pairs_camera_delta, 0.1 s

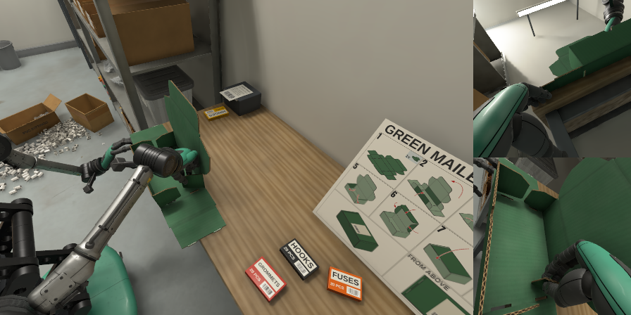R -149 60 704, 14 67 73, 4 -74 67, 0, tips 15 38 124, 24 50 124, 6 51 124, -11 43 56, -22 42 51. L -390 -4 941, 97 -1 25, -17 71 69, 96, tips 15 12 123, 21 -106 124, 4 -107 125, -13 -107 122, -28 -101 104. Base. Camera 1394, 1 -70 -72

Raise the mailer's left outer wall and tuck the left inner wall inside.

R: position x=+1 y=+6 z=+4 rotation rx=-0.6 ry=-0.5 rz=+0.7 thumb thumb_x=+7 thumb_y=+29 thumb_z=-15 index index_x=-4 index_y=-12 index_z=-6 middle middle_x=-1 middle_y=-16 middle_z=-9 ring ring_x=+0 ring_y=+0 ring_z=+0 little little_x=+1 little_y=-1 little_z=+0 | L: position x=+10 y=-2 z=+4 rotation rx=-0.2 ry=-1.1 rz=+0.8 thumb thumb_x=+0 thumb_y=+0 thumb_z=+0 index index_x=+0 index_y=+0 index_z=+0 middle middle_x=+0 middle_y=+1 middle_z=+0 ring ring_x=+0 ring_y=+0 ring_z=+0 little little_x=-1 little_y=-3 little_z=-2 | base forward=+0 left=+0 turn_left=+0.0
